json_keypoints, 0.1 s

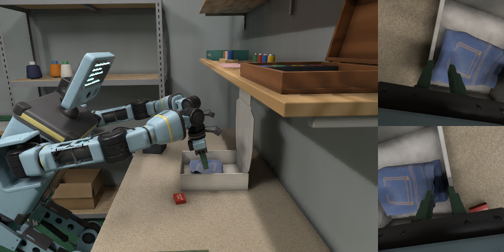R 726 -116 110, 24 7 -97, -1 -100 -7, 30. L 728 103 112, 24 -7 -97, -1 -100 7, 30. Base. Camera 650 -1147 561, 1 96 -27, 100 -2 -1
{"right": {"points": [697.1, -124.2, 226.5, 726.3, -90.8, 112.2, 726.0, -141.0, 108.5]}, "left": {"points": [698.2, 111.5, 228.1, 727.3, 78.0, 113.8, 727.8, 127.9, 110.2]}, "base": [0.0, 0.0, 0.000]}

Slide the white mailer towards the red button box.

{"right": {"points": [690.9, -132.0, 213.2, 720.1, -103.8, 97.3, 719.8, -155.6, 96.2]}, "left": {"points": [692.7, 119.1, 214.7, 721.8, 91.3, 98.9, 722.3, 141.8, 97.9]}, "base": [-0.1, -0.2, 0.000]}
